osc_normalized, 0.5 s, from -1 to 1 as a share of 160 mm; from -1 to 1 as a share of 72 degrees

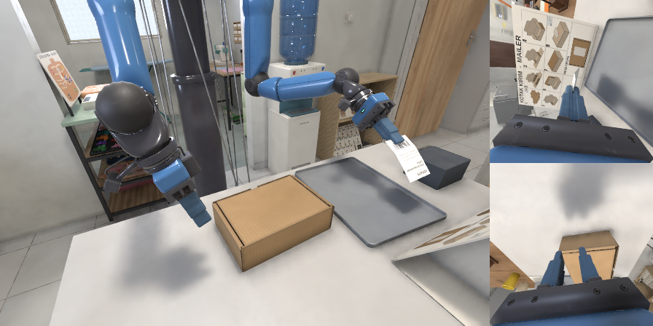R 522 -157 930, 13 32 -94, -99 -1 -14, 30. L 524 358 963, 86 3 -52, -52 -1 -86, 0. Base. Camera 872 -197 1234, -80 32 -51, 40 91 -5

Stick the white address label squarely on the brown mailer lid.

[0.000, 0.000, 0.000, 0.000, 0.000, 0.000, 0.36, 0.000, -0.739, -0.012, -0.005, 0.035, 0.015, 0.99, 0.000, 0.000, 0.000]
